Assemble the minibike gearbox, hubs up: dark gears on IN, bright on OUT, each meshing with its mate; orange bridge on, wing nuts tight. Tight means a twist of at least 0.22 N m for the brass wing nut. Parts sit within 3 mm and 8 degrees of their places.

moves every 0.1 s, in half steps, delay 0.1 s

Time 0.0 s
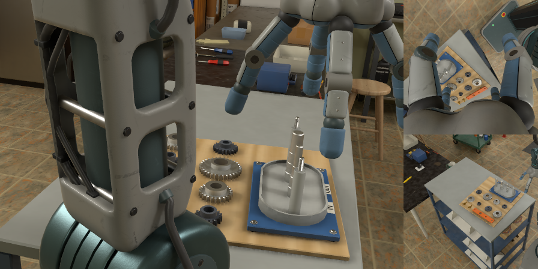C523 R533542374500600500401500511160t500407658i593500658m500593658r407500658e485494324

hold
B505500500
B518500499
B532500498
B539500498
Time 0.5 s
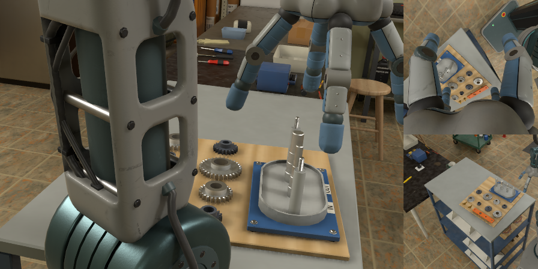C523 R534542379500600501401500511160t500407658i593500658m500593658r407500658e485494327

B535500498
B521500498
hold
hold
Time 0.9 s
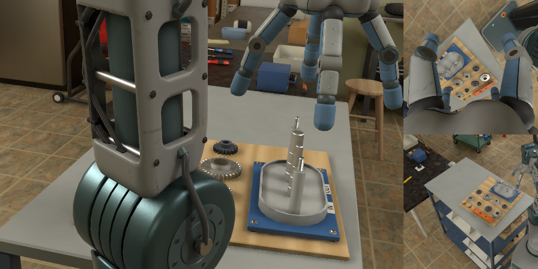C523 R536542392500600500401500512160t500407658i593500658m500593658r407500658e487494341

hold
hold
hold
hold
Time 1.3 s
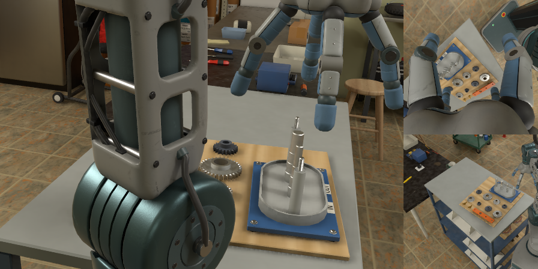C523 R536542391500600500401500512160t500407658i593500658m500593658r407500658e487494340

hold
hold
R486500521500512500500t500512500i488500500m500488500r512500500
R471500545500526500500
R461500560500534500500t500511500i489500500m500489500r511500500
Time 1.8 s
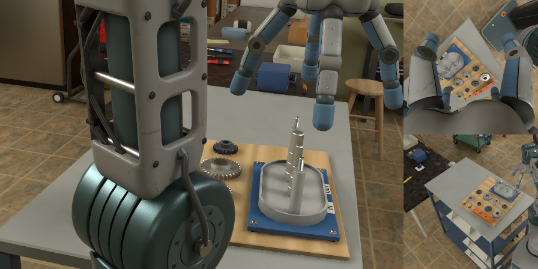C523 R535542392500600500401500515160t500409658i591500658m500591658r409500658e487494341

R459500562500536500500t500510499i490500499m500490499r510500499
R461500560500538500500t500511500i489500500m500490500r510500500
R462500562500540500500t500511500i489500500m500489500r511500500
R461500560500540500500t500512500i489500500m500489500r511500500
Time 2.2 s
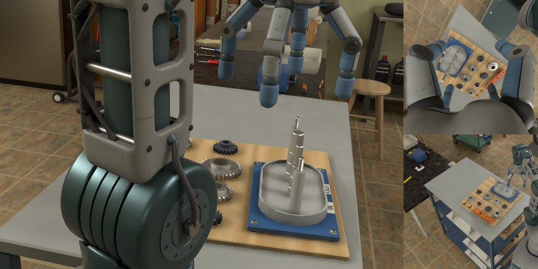C523 R527542405500600500408500540132t500425658i576500658m500576658r424500658e485494348

R461500558500538500500t500511500i489500500m500489500r511500500
R463500556500538500500t500511500i489500500m500489500r511500500
R465500557502538499500t500512500i489500500m500489500r511500500
R464500555502538499500t500512500i489500500m500489500r511500500
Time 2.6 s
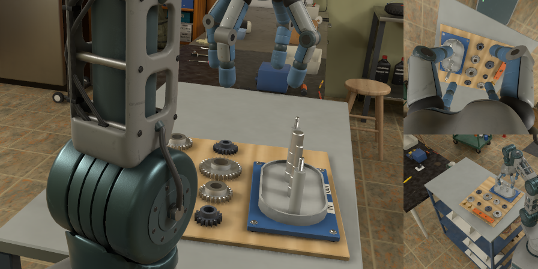C523 R519542417500600499424501564106t500439658i563500658m500564658r436500658e483494357

R463500554501540502500t500512500i488500500m500489500r511500500
R464500552501540502500t500512500i488500500m500488500r512500500
R466502554500538500500t500513500i488500500m500488500r512500500
R467502553502538499500t500512500i487500500m500487500r513500500
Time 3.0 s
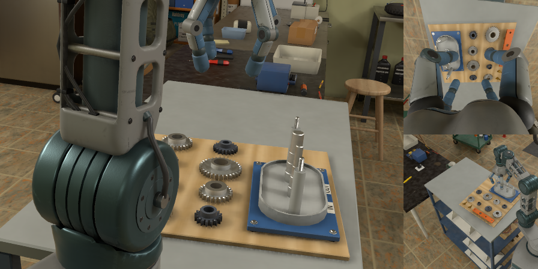C523 R511542429500600500445500584078t500454658i550500658m500551658r449500658e481494366

R464504552502538499500t500506500i487500500m500487500r513500500
R466506551500540500500t500504500i494500500m500494500r506500500
R466510551500540500500i494500500m500494500r506500500
R469516551500538500500t500506499i494500498m500494498r506500498
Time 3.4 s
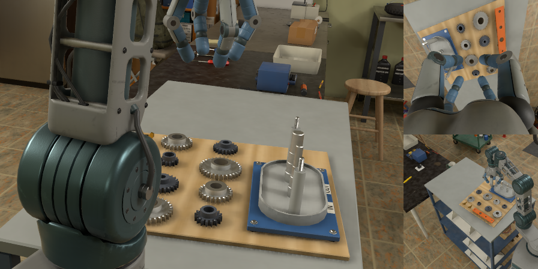C523 R504543439500600500471500596054t500464658i537500658m500537658r463500658e478495375

R468518550503538500500t500501499i498500499m500498499r502500499
R469522549503540500500i499500500m500499500r501500500
R470528546502540499500t500498500
R471536545500538500500
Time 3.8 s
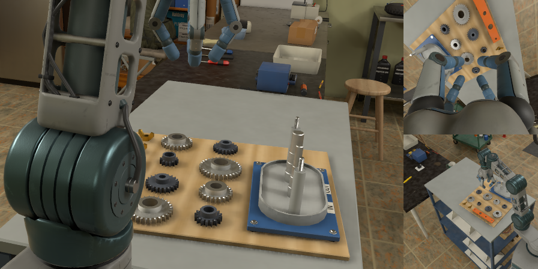C523 R497546450500600500499500600048t500467657i533500657m500534657r466500657e475497383

R473542541500538500500
R477546535500538500500
R480552530502540499500
R484558525502540499500
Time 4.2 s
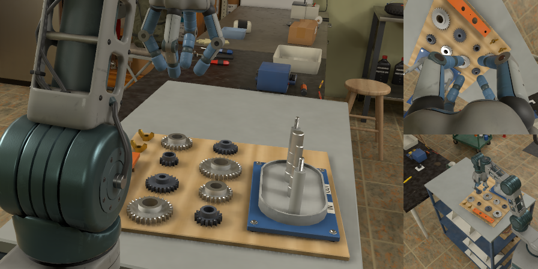C523 R492555459500600499527501596049t500466657i534500658m500534658r466500658e472499390

R487562520502538499500
R491566512500538500500
R495568506501538502500
R498572504503538500500
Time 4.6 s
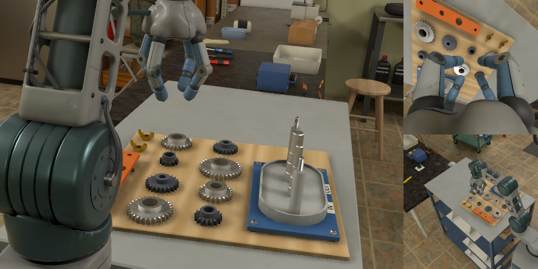C523 R489568463500600499554500584049t500466657i534500658m500534658r466500658e470501394

R498574501502538499500
R500576500500538500500
R500574500500532500500
R502560499500520500500
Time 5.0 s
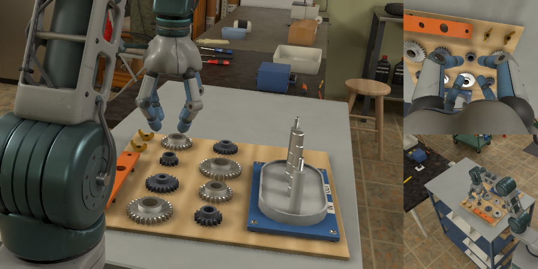C523 R489584464500600500575500566049t500466657i534500658m500534658r466500658e470502396

R500538500
R500520500
R500510500
hold
